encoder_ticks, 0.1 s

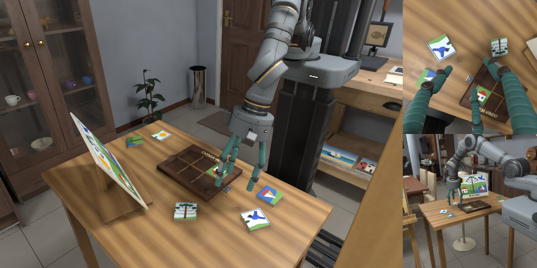R joints -12 -5 55 78 -25 40 122, 721 149 76, 27 -7 -96, 93 -23 27, 85. Torso joints 817. Base. Camera 1178 464 555, -62 -59 -52, -68 73 -1
1910,1987,2669,2936,1764,2504,3442,85,817,0,0,2048

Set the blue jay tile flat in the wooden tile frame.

1833,2008,2757,2776,1683,2600,3583,85,817,0,0,2048
